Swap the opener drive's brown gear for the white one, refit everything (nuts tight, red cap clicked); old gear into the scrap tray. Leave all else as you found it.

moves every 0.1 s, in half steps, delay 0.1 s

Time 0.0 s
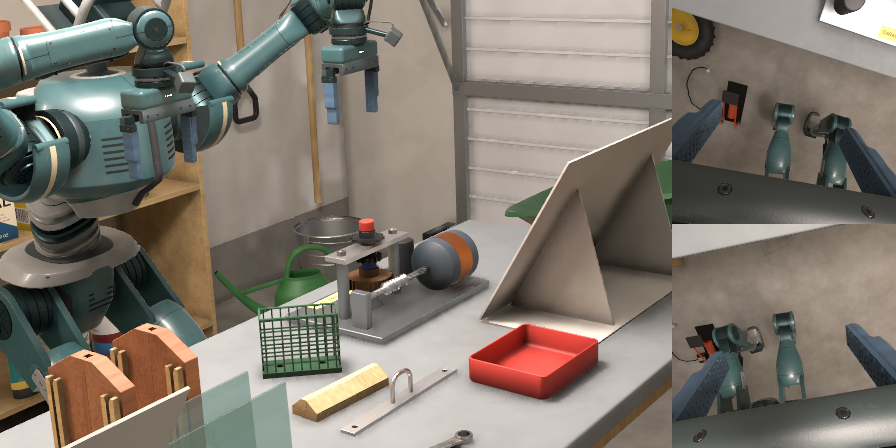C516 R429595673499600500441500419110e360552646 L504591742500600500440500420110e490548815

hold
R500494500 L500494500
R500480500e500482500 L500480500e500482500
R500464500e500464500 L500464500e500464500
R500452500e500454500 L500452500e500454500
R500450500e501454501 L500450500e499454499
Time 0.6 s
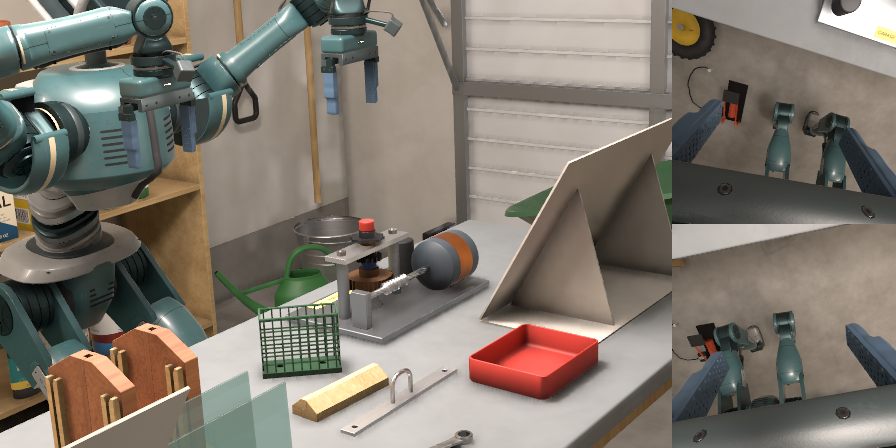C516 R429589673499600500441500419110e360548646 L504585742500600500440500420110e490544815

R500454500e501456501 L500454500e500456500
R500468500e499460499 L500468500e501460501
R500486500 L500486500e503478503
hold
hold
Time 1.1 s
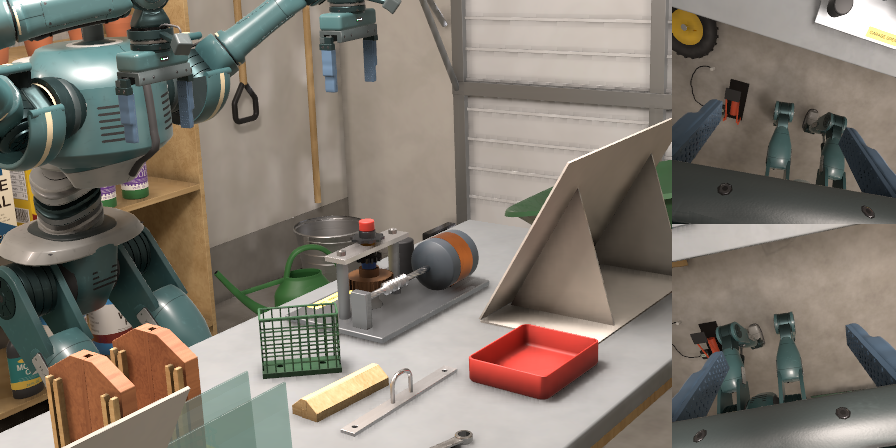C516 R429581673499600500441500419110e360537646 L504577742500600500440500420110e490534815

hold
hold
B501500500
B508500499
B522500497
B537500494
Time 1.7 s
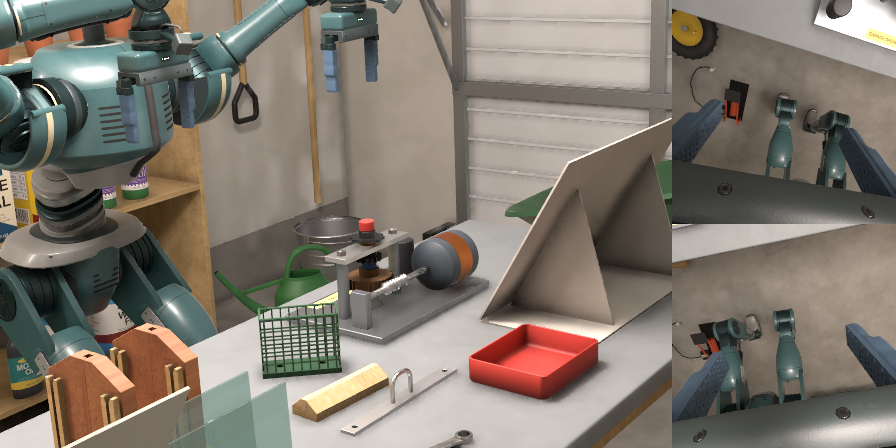C516 R430581672500600500441500420110e361538645 L505576741500600500440500420110e491534814

B550499492
B558499491
B560499491
B556499492
B548499493
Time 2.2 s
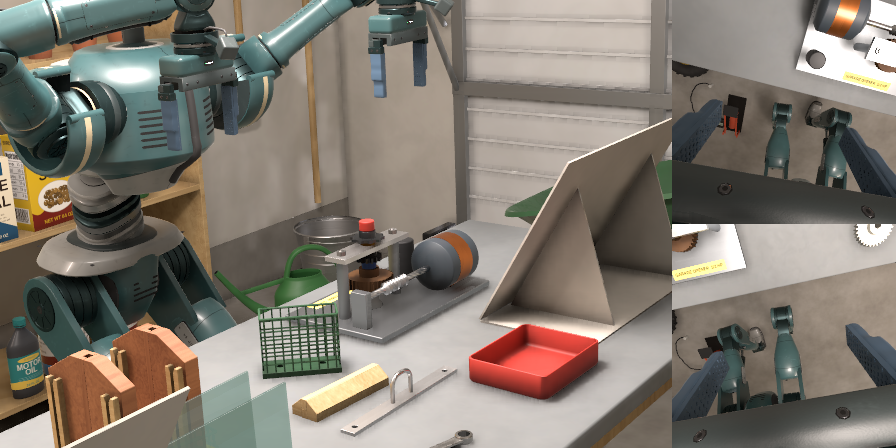C516 R449581653499600500438500421110e378538630 L527577720500600500438500422110e513534796

B537500494
B522500496
hold
hold
hold
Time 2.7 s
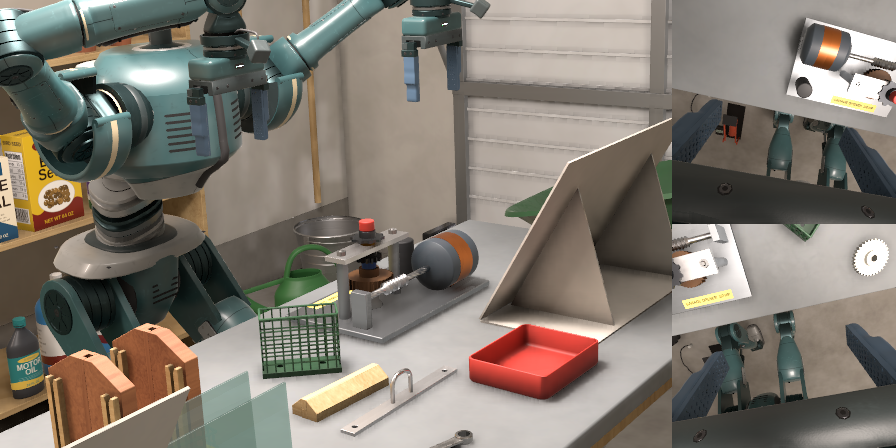C516 R459581644499600500437500422110e389538620 L537577709500600500437500423110e527534783

hold
hold
hold
hold
E502505
E510523
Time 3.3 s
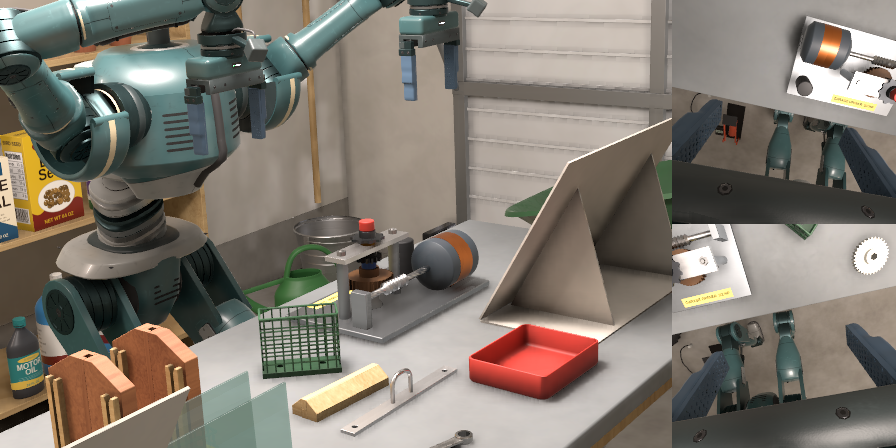C516 R458581644499600500437500422110e388538621 L536577710500600500437500423110e526534784

E521546
E527560
E523552
hold
hold
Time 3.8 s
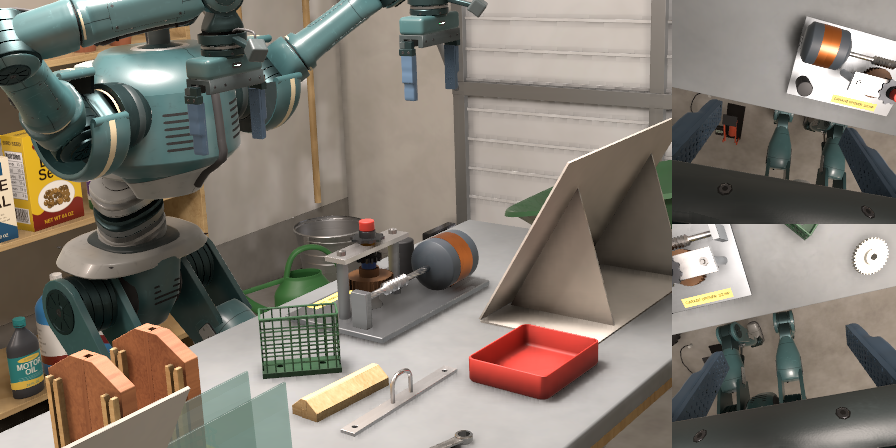C516 R458581644499600500437500422110e388538621 L537577710500600500437500423110e526534784

hold
hold
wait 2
R503502500500500500460
R513508507500500500460
R530516515500500500460
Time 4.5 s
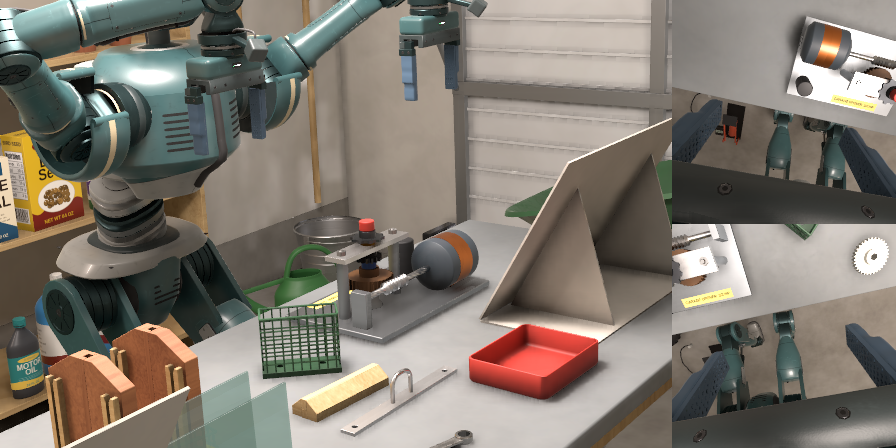C516 R458581644499600500437500422105e389538621 L537577710500600500437500423110e526534784

R550526527500500500460
R566534534500500500460
R575540540500500500460e578490517
R579542541500500497468e582494522
R581542543e584500525
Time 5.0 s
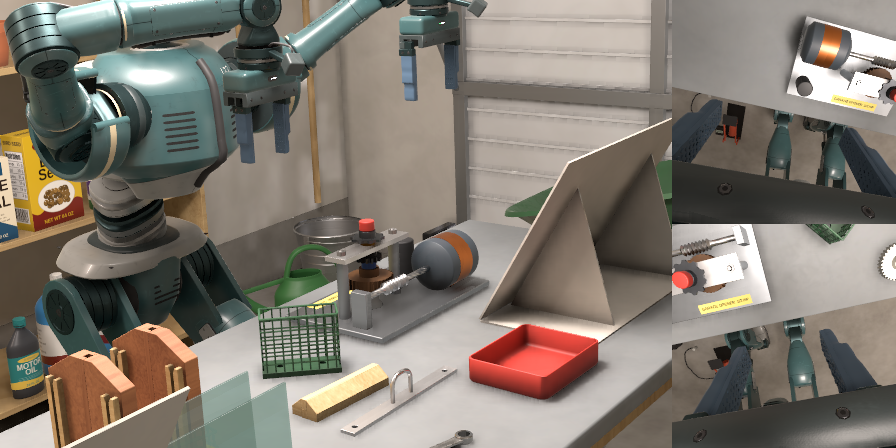C516 R472588651499600500437499422060e403536623 L537577710500600500437500423110e526534784

R581542543e585508526
R582542542e586512531
R581542540e583516533
R575540540e577518535
R567536536e567518536
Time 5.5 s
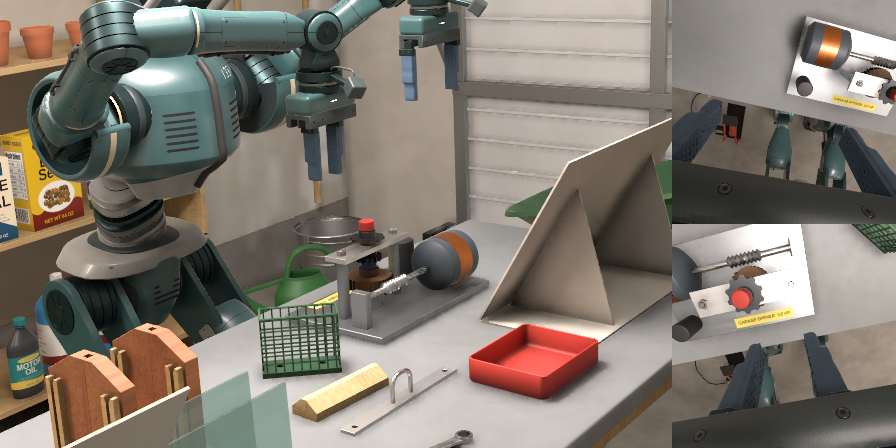C516 R493599662499600500437500422037e426538631 L537577710500600500437500423110e526534783

R553528527
R535518518
R516508507
hold
R500500500
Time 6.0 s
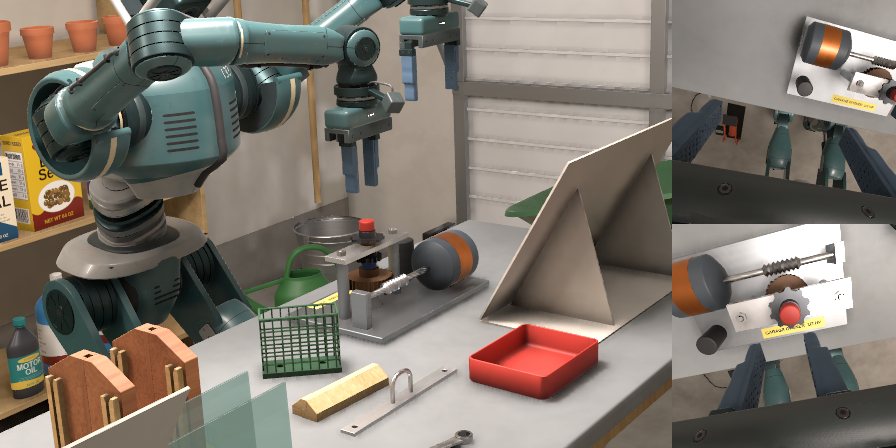C516 R505606669500600500437500422037e438542637 L537577710500600500437500423110e526534784

R500500500500498500500
hold
hold
R501518489
R502538478500502500500
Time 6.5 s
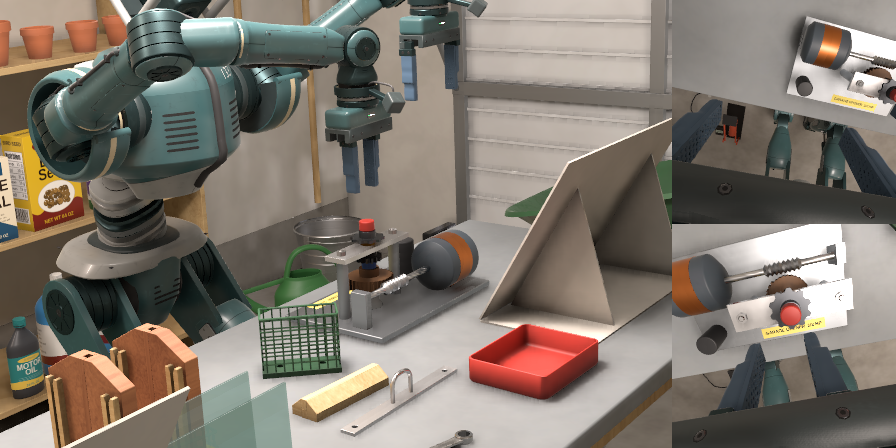C516 R505606668500600500438500422037e438542637 L537577710500600500437500423110e526534784

R504554476
R504558486
R501548494
R499534498
R500516500
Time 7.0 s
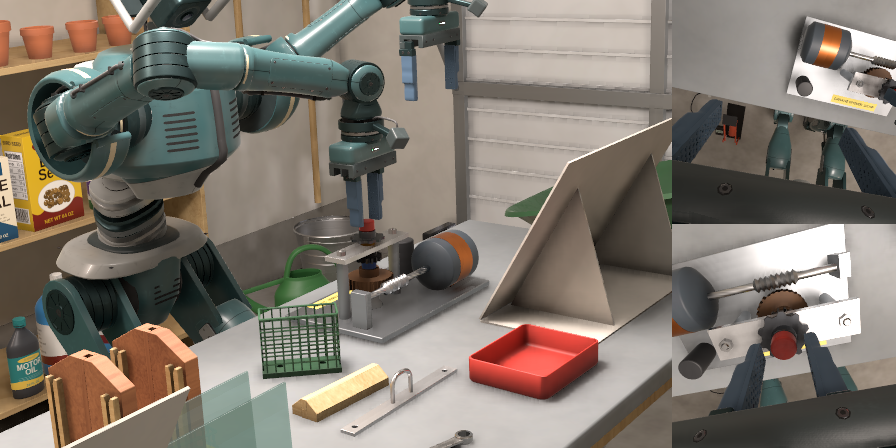C516 R506619664500600500437500422037e439548634 L537577710500600500437500423110e526534784

hold
hold
R500498500502500499462
hold
hold
hold
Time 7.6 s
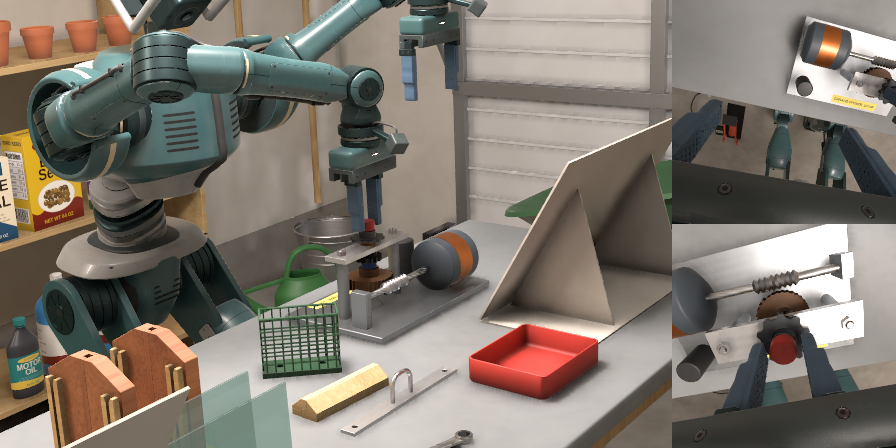C516 R506620665500600501437501422028e439549634 L537577710500600500437500423110e526534784

hold
hold
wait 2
R500482500 L503514510
R500466503e496478508 L508530522
R501464517 L513550538
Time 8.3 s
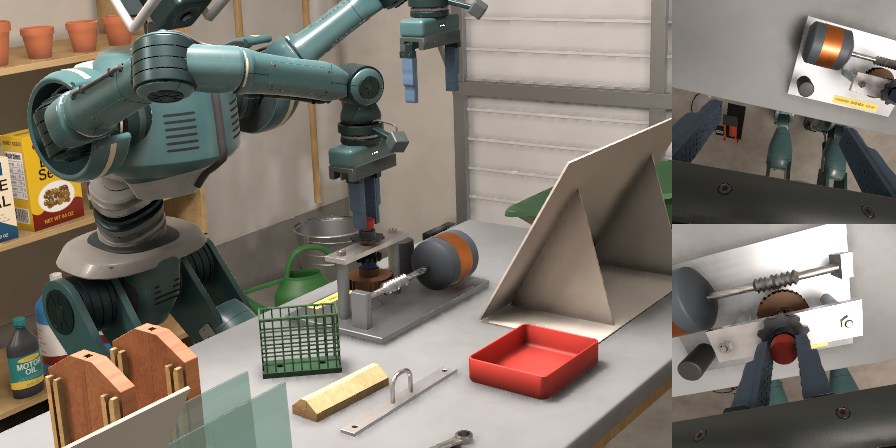C516 R506618664501600501437501422023e439549634 L537579711500600500437500423110e526534784

R499486537 L516564549
R499512562 L520576553
R501530584 L521578555e507542556
R499542598 L521580558e502542557
R500546602 L521578558e500544554
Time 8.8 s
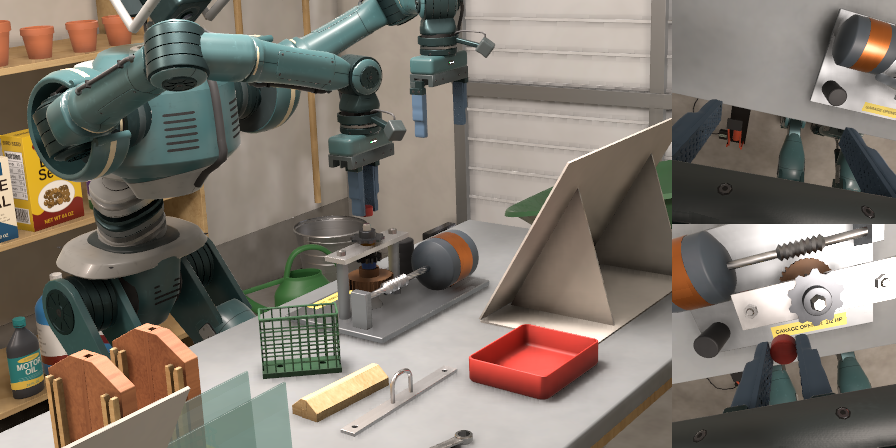C516 R506619679500600500437500422023e443546639 L542597724500600500437500423110e529544797

R499546604 L518574555e499544550
R500546602 L516566549
R498550597 L513550538
R499560585 L510534525
R501572558 L504518512
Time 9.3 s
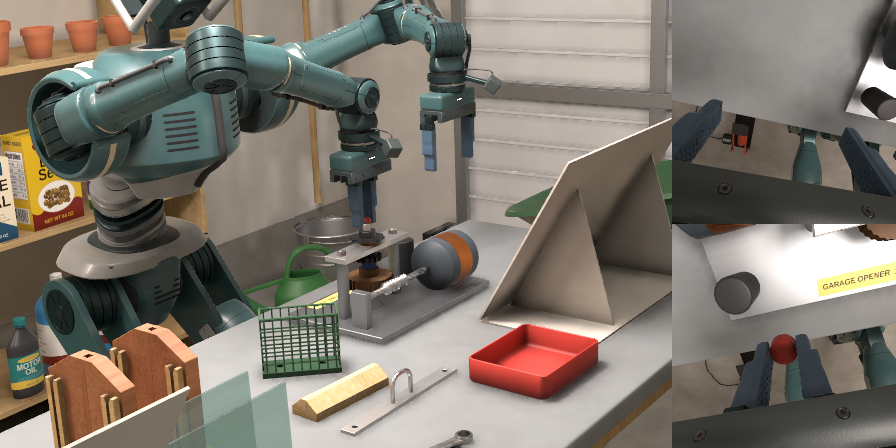C516 R506632706500600500437500422023e455550654 L546613737500600500437500423110e529555809

R501582533
R500580513e519540518
R500570503e514532514
R502550499500500500500e509530505
R500532500500500500515e506530498
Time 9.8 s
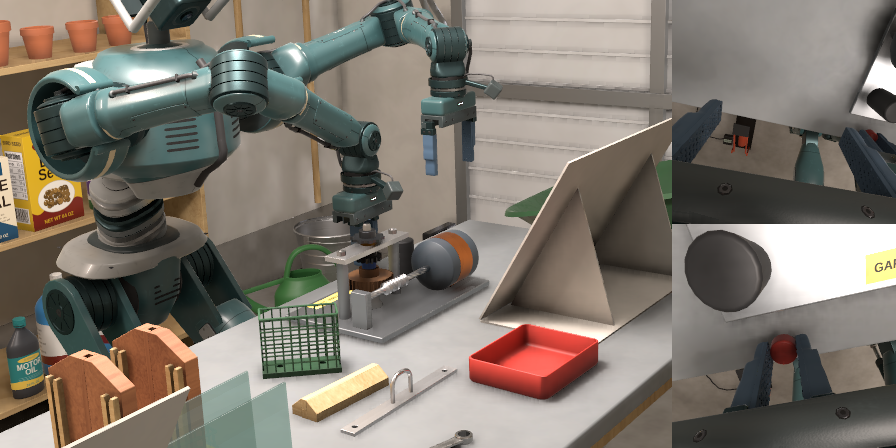C516 R506651712500600500437500422023e462560662 L546615737500600500437500423110e529556811

R499516498
hold
hold
hold
hold
R500480500
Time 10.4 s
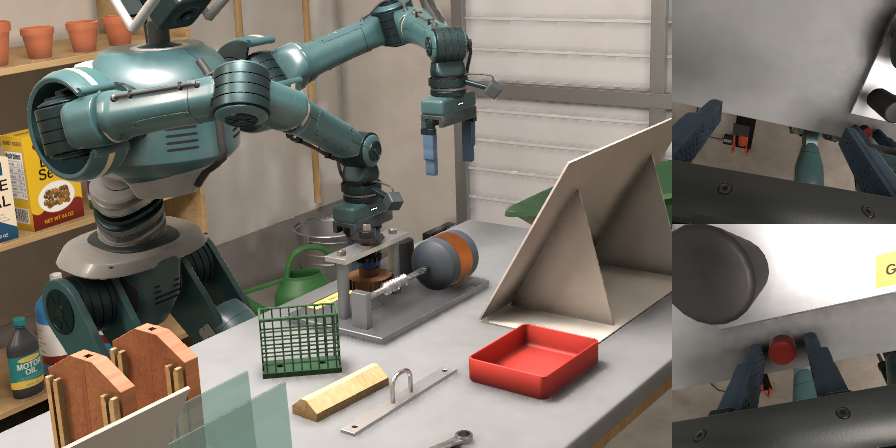C516 R506654712500600500437500422038e462564661 L546615737500600500437500423110e529556811

R500460500
R500440500
R500428497
R500424487
R499428470
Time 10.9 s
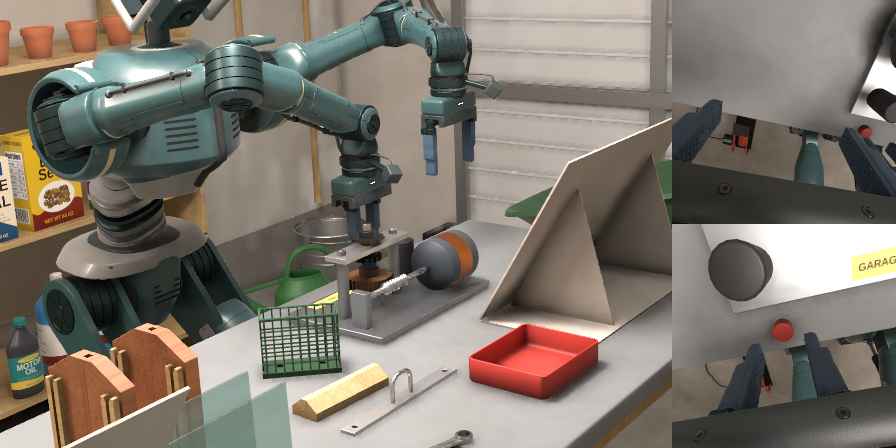C516 R506641711501600500437500422038e460558660 L546615737500600500437500423110e529556811

R501438443
R502446419
R500454408
R499458403e456478448
R501458402
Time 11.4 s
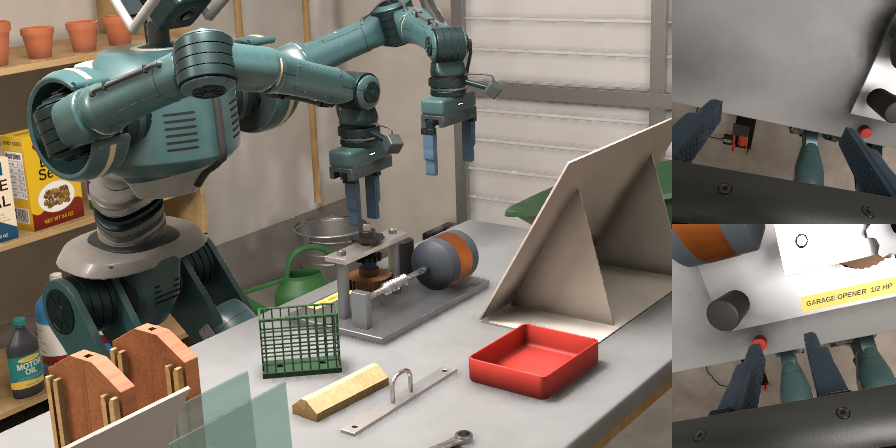C516 R506625693501600501437501422038e452550648 L546615737500600500437500423110e529556811

R501458402
R502460406
R501464415
R500478433
R499498454
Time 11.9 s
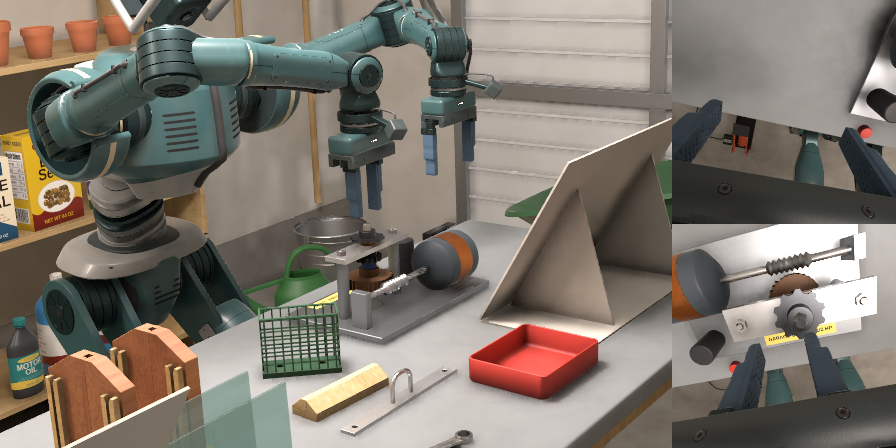C516 R506615669500600501437501422038e441547636 L546615737500600500437500423110e529556811

R500524474
R501540489
R502540499
R501528502
R498516501
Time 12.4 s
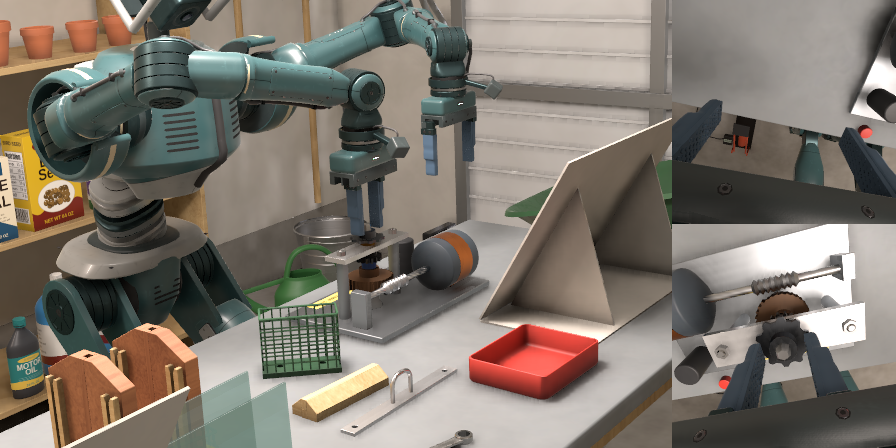C516 R506622664500600501437500422038e439551633 L546615737500600500437500423110e529556811

hold
R500500500
R500498500500500500462
hold
hold
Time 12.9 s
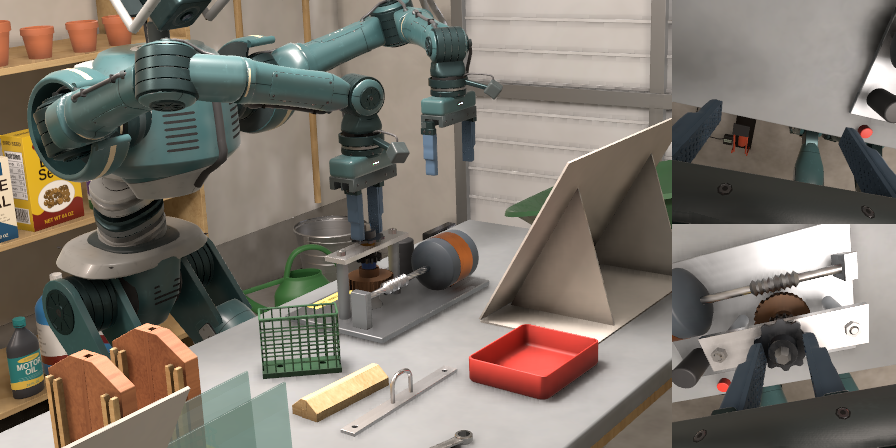C516 R506623664500600500437500422031e440552633 L546615737500600500437500423110e529556811

hold
hold
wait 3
R500482500e497484505
R500462500
R497448503
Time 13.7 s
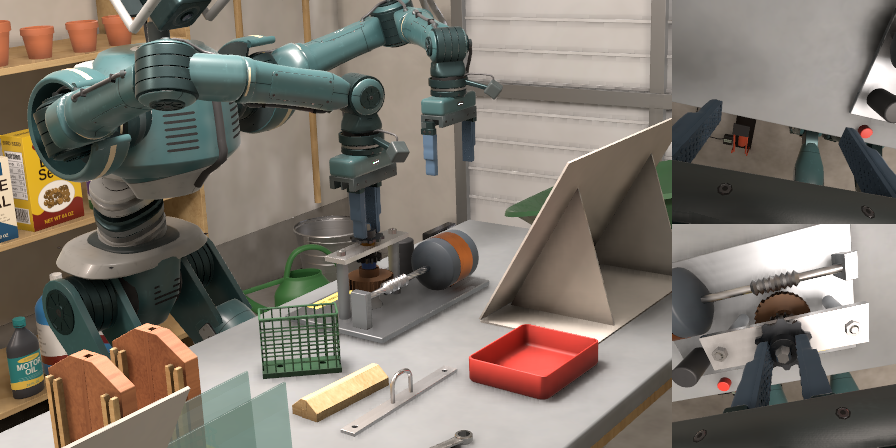C516 R506622664500600501437501422023e439551633 L546615737500600500437500423110e529556811

R493454511
R483480527
R471506544
R459530561
R452542574
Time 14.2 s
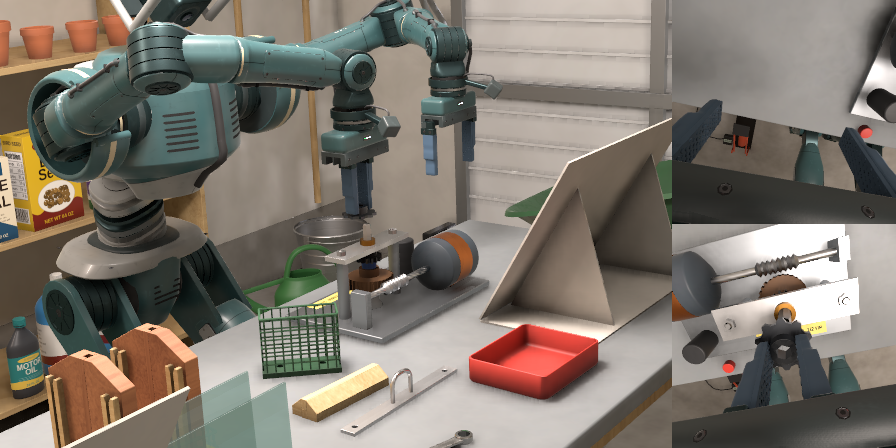C516 R502615670500600500437500422023e438546634 L546615737500600500437500423110e529556811

R449550580e514496514
R450554576e519496521
R462564558
R474576538
R488584520
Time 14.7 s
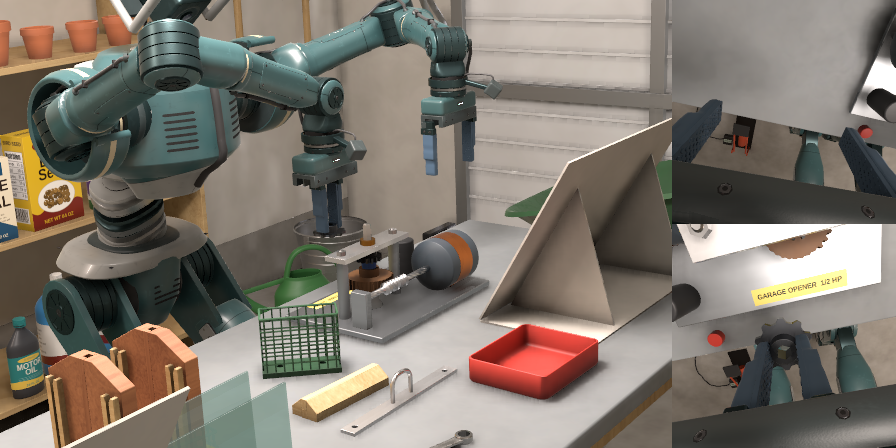C516 R490628688500600500437500422023e442546638 L546615737500600500437500423110e529556811

R495586507
R500578500
R500566500
R500546500
R500530500500500500515
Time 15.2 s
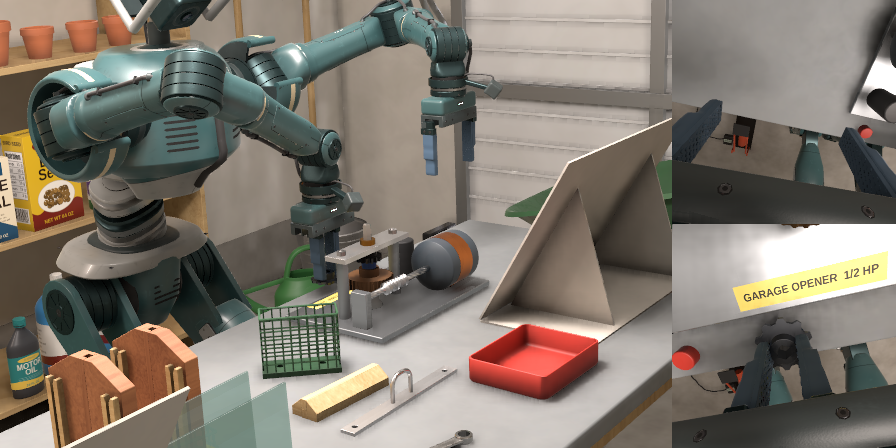C516 R488649691500600500437500422023e448557640 L546615737500600500437500423110e529556811

R502514499e506500508
Re503492507
hold
hold
hold
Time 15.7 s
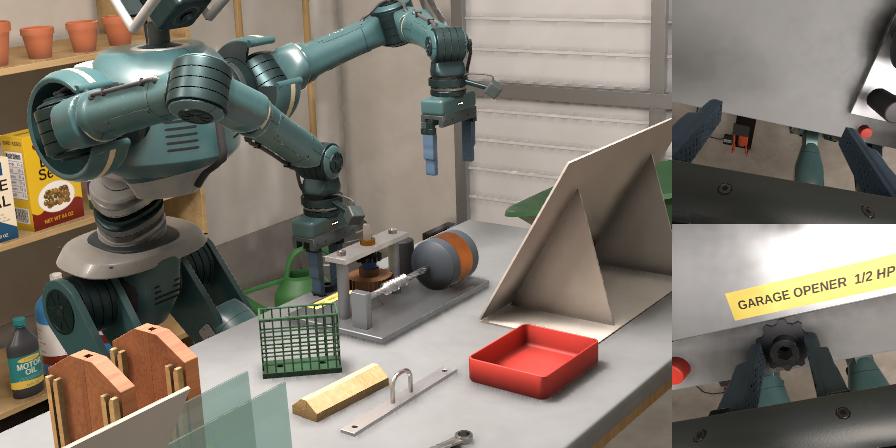C516 R489653691500600500437500422038e450558641 L546615737500600500437500423110e529556811

R500482500
R500462500
R502442496
R507430489
R516426475
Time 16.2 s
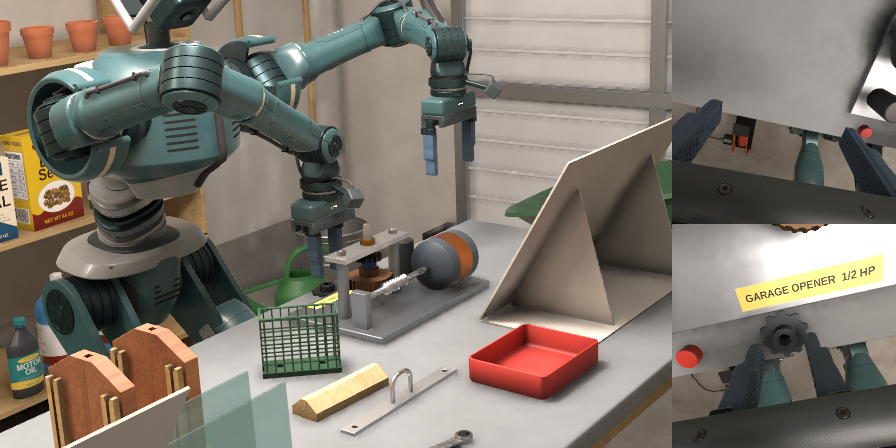C516 R489644690500600500437500422038e447554640 L546615737500600500437500423110e529556811

R526426459
R536430446
R541434436
R544434434
R543436435
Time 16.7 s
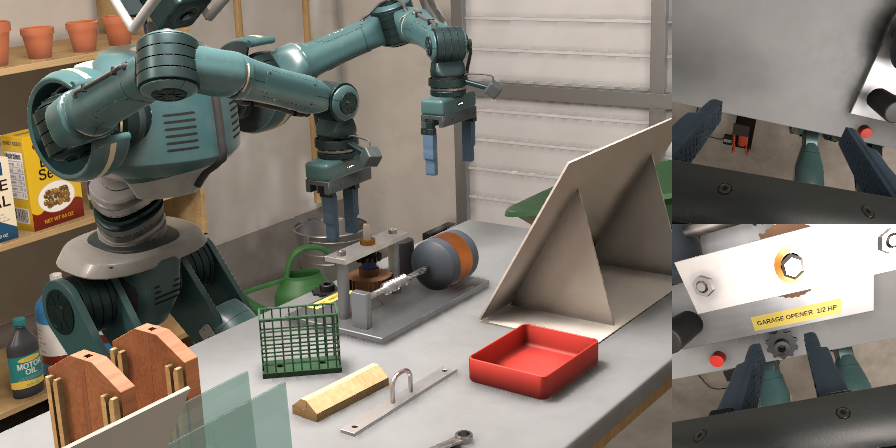C516 R497626677500600501437500422038e440549635 L546615737500600500437500423110e529556811

R537446444
R531462452e497490503
R522490467
R513518482
R507542492
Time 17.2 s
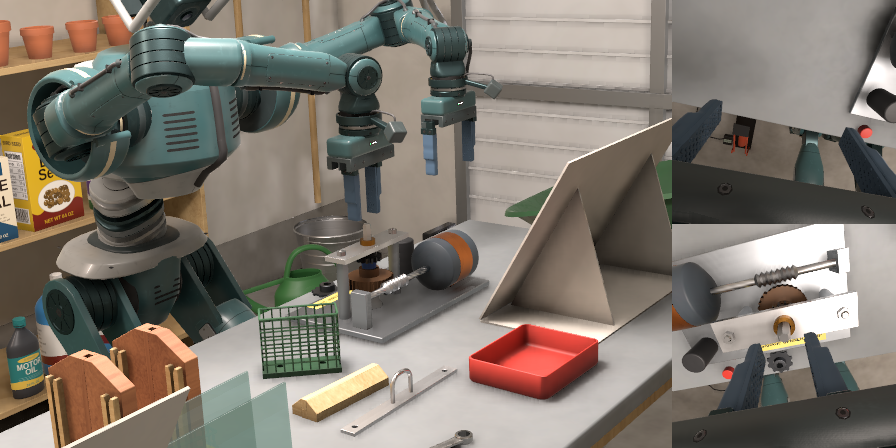C516 R505616665500600501437500422038e438547634 L546615737500600500437500423110e529556811

R502550499
R498542501
R500528500
R500514500
hold
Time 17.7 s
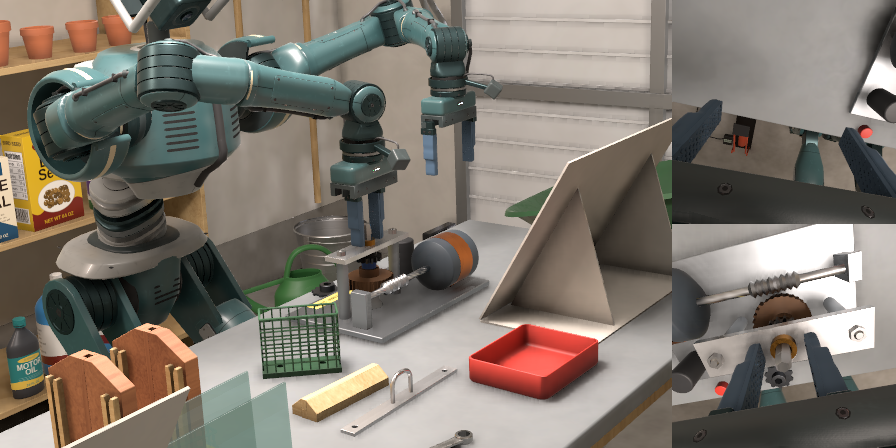C516 R506626664500600501437500422038e440552633 L546615737500600500437500423110e529556811

hold
R500500500500502500462
hold
hold
hold
hold
